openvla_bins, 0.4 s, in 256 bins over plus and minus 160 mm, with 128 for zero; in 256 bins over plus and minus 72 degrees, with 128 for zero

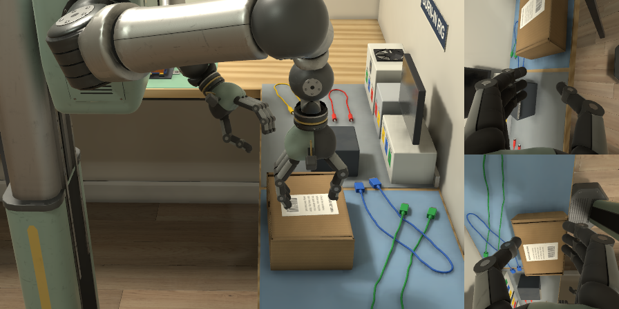R 144 72 1396, 4 86 50, -100 3 2, 69, tips 0 -44 145, 23 42 147, 0 42 146, -23 42 147. L 56 -42 1726, 64 75 -15, -67 64 38, 49, tips 0 34 145, 23 -33 147, 0 -33 147, -23 -33 146. Base. Camera 943, -2 -86 -50

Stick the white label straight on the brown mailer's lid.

done
